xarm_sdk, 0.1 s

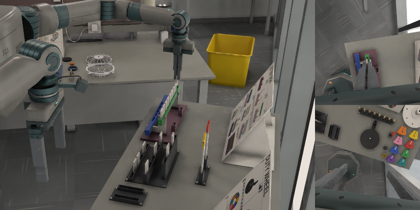R 363 -380 334, 0 0 -100, 0 -100 0, 128. L 627 546 163, -1 0 -100, 99 -17 -1, 4. Base. Camera 682 -1197 921, -7 88 -46, 100 9 2
right.set_servo_cartesian([362.8, -380.2, 333.5, 180.0, 0.1, 0.0])
right.set_gripper_position(850)
left.set_servo_cartesian([626.9, 545.7, 163.3, -179.7, -0.1, 80.3])
left.set_gripper_position(25)
base.move(0.0, 0.0, 0.0)

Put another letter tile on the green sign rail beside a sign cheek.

right.set_servo_cartesian([362.5, -380.4, 333.5, 180.0, 0.1, 0.0])
left.set_servo_cartesian([627.1, 545.2, 159.8, -179.8, -0.1, 80.4])
left.set_gripper_position(0)
